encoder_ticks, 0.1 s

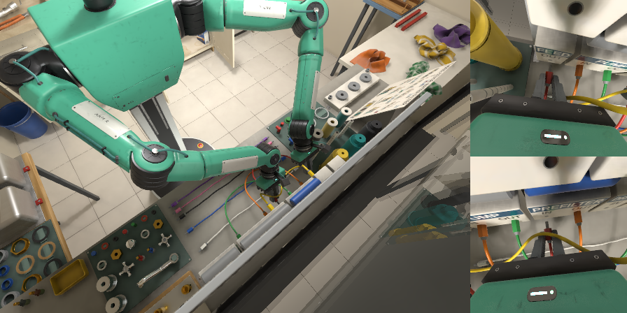R joints 80 -15 -116 58 -119 67 -94, 666 161 94, 50 -12 -86, -1 -99 13, 15. L joints 88 52 -124 95 -130 38 -110, 669 353 94, 51 -1 -86, -1 -100 1, 15. Torso joints 786. Base. Camera 756 -107 923, -35 28 -89, 63 78 0
2962,1883,723,2709,692,2812,983,15,3055,2636,641,3129,567,2478,796,15,786,0,0,2048

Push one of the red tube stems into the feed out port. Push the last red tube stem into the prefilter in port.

2961,1885,724,2697,695,2802,965,0,3059,2630,638,3114,589,2471,774,0,786,0,0,2048
